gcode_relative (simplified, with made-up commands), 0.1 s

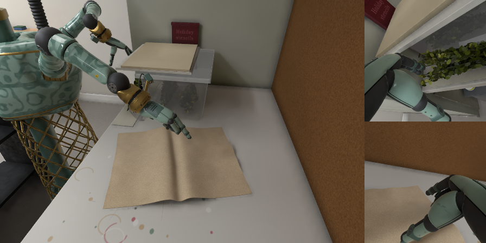R 381 -593 118, 48 1 -88, 35 -92 18, 54, tips 13 -6 105, 12 84 105, 5 37 62. L 324 -55 148, 0 0 -100, -100 0 0, 81, tips 13 10 103, 18 -89 104, 3 -89 105. Camera 204 -1045 482, 32 76 -57, 92 -39 1

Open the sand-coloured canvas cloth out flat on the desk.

T1 G91 G1 X-4.9 Y1.6 Z-1.8 A-0.6 B1.2 C1.6 S54.1
